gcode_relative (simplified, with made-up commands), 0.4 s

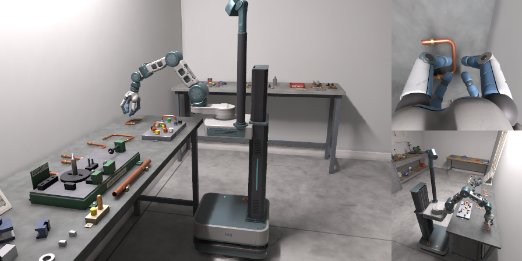R 731 0 75, 32 0 -95, 64 -74 22, 37, tips 0 -28 157, 27 0 157, 0 28 158, -27 0 157. Base. Camera -234 2033 606, 22 -93 -29, -97 -23 -2

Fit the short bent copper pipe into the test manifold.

G91 G1 X12.2 Y1.7 Z-28.1 A0.1 B14.2 C0.1 S36.6
